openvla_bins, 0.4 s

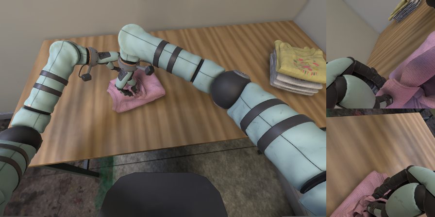R -115 -64 558, 26 36 89, -87 50 5, 0, tips 16 34 104, 20 46 105, 3 45 104. L -170 -165 615, 29 32 90, -81 58 5, 2, tips 14 -35 103, 20 -49 105, 4 -50 105. Base. Head 0 52. Camera 530, 0 -49 -87

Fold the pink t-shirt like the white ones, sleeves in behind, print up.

122 140 142 133 137 121 0 128 128 128 128 128 128 128 128 128 121 140 143 134 137 125 0 128 128 128 128 129 128 128 128 128 128 128 128 128 128
